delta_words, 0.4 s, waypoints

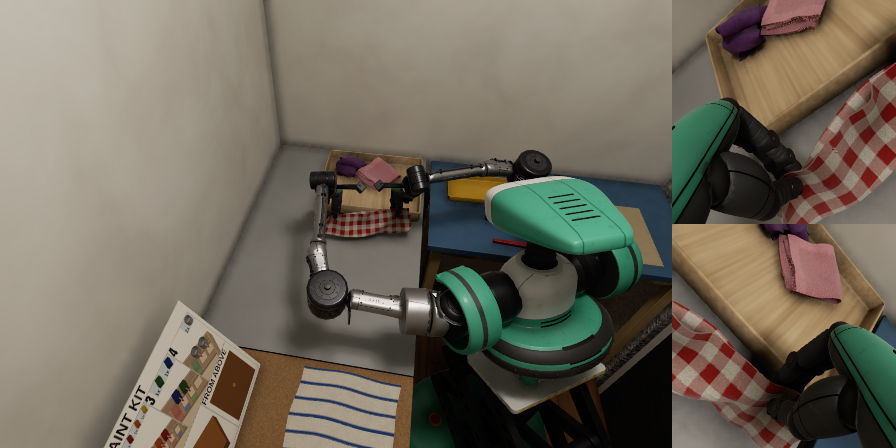R 191 966 952, -1 99 -12, -11 12 99, 0, tips 15 40 124, 25 51 125, 7 51 126, -10 43 56, -22 42 51. L -5 967 949, 0 99 -12, -16 -12 -98, 0, tips 15 -37 124, 21 -51 126, 7 -49 126, -10 -43 56, -22 -42 51. Base. Camera 1861, 0 73 68, 100 0 0

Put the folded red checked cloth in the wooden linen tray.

R right 28 down 34 away 107 tipnear 4 cw 9 open 1t505533483i495484493m498481488r500499500l500500500 L right 27 down 32 away 135 tipnear 4 cw 8t504466483i498518492m497517489r500500500l500500500 B500500500
